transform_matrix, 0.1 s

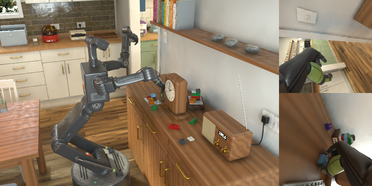R 552 -148 17, -13 -52 -85, 97 -24 0, 15, tips 15 25 124, 15 66 125, 7 43 71, -10 40 63, -21 39 57. L 481 541 304, -8 61 -79, -99 -12 1, 26, tips 15 -18 124, 15 -75 126, 7 -43 74, -10 -40 66, -22 -39 59. Base. Camera -191 -1800 888, 27 87 -41, 95 -31 -2
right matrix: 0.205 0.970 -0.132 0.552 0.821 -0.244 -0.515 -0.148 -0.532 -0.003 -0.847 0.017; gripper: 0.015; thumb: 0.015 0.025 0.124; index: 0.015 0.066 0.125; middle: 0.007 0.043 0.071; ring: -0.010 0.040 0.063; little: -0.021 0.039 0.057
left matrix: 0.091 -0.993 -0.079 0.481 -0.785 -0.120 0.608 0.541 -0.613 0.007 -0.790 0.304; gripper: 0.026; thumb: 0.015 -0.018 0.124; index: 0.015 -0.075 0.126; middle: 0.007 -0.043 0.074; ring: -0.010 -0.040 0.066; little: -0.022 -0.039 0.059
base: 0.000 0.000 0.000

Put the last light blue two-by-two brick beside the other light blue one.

right matrix: 0.176 0.978 -0.115 0.551 0.828 -0.210 -0.521 -0.148 -0.533 -0.004 -0.846 0.024; gripper: 0.000; thumb: 0.016 0.038 0.121; index: 0.017 0.052 0.121; middle: 0.007 0.043 0.068; ring: -0.010 0.040 0.060; little: -0.020 0.040 0.054
left matrix: 0.091 -0.993 -0.079 0.481 -0.784 -0.120 0.608 0.541 -0.613 0.006 -0.790 0.304; little: -0.021 -0.039 0.059
